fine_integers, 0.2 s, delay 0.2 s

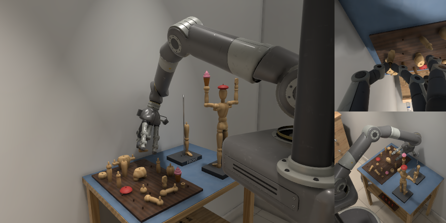R 708 221 112, -11 42 -90, -99 -9 8, 1, tips 0 -14 176, 30 100 174, 0 11 178, -30 108 171. Camera -278 472 454, 91 -36 -19, -37 -93 -3
70821,22099,11178,-20929,19378,5422,119,0,-1355,17551,3034,10005,17425,0,1094,17803,-3034,10766,17053

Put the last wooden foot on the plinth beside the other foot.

68327,20221,14238,-24086,16230,6063,0,0,-407,17181,3034,9684,17583,0,-410,17103,-3034,10854,16987
